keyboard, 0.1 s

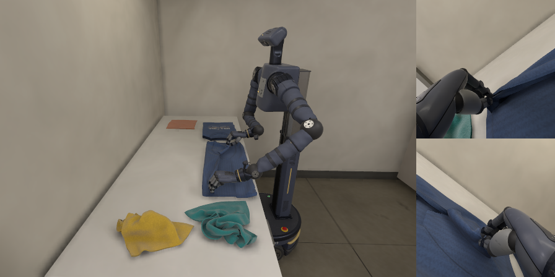R 141 635 1445, -55 83 2, -83 -55 2, 0, tips 15 39 124, 21 51 126, 5 48 126, -12 47 122, -27 49 109. L 22 650 958, -55 84 2, 84 55 -3, 0, tips 16 -43 124, 22 -55 127, 4 -48 125, -13 -47 122, -27 -49 109. Base. Camera 1487, 0 38 93, 100 0 0

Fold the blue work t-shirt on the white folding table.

R> d2 f5 L> f2 j1
